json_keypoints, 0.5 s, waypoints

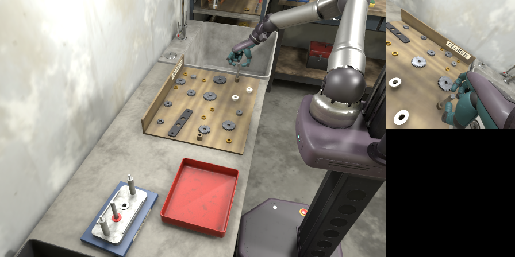R 381 -445 949, -1 18 -98, 100 1 0, 14, tips 17 26 106, 17 68 108, 6 43 74, -10 41 66, -22 39 59. Base. Camera 357 810 1697, 13 -72 -68, -98 -20 1
{"arm": {"points": [381.7, -465.9, 1066.7, 363.7, -444.8, 948.7, 398.0, -444.4, 948.5], "thumb": [17.1, 26.3, 106.4], "index": [17.4, 67.9, 107.8], "middle": [6.1, 43.4, 74.1], "ring": [-9.9, 40.6, 65.7], "little": [-21.6, 38.7, 59.4]}, "base": [0.0, 0.0, 0.000]}

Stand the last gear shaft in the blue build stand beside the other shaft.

{"arm": {"points": [381.6, -466.1, 1066.6, 367.1, -445.0, 948.5, 394.5, -444.7, 948.4], "thumb": [17.1, 31.3, 106.4], "index": [17.4, 62.8, 107.8], "middle": [6.3, 43.3, 73.8], "ring": [-9.9, 40.6, 65.4], "little": [-21.3, 38.7, 59.4]}, "base": [-0.4, 0.0, 0.000]}
